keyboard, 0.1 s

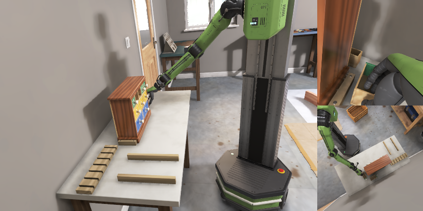R -156 618 1369, -26 93 -27, -95 -20 23, 20, tips 15 29 124, 23 64 125, 6 64 125, -10 40 66. Base. Camera 663, -5 42 91, 99 11 0

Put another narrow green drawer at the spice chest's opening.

> a1 f4 s2
